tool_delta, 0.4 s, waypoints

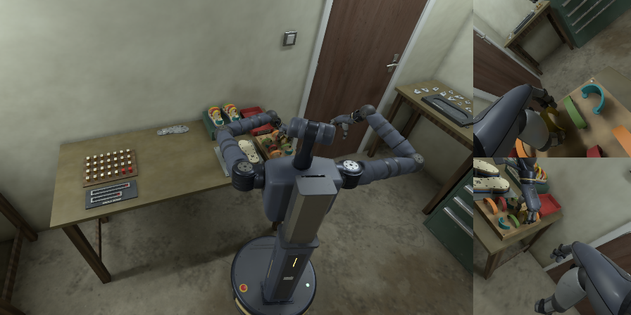R 599 974 1211, 0 100 0, -62 0 78, 82, tips 15 -2 124, 24 95 125, 6 95 125, -10 41 66, -21 39 59. L 331 1117 1295, 0 100 0, -94 0 -33, 43, tips 15 -17 125, 24 -75 125, 6 -75 125, -10 -40 64, -21 -39 58. Base. Camera 1143, 3 70 71, 100 -4 0

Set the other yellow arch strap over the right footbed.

R500500500500500500499t500500500i500500500m500500500r500500500l500500500 L500500452500500500484t501488498i499506499m500507498r500500496l501500496 B500500500
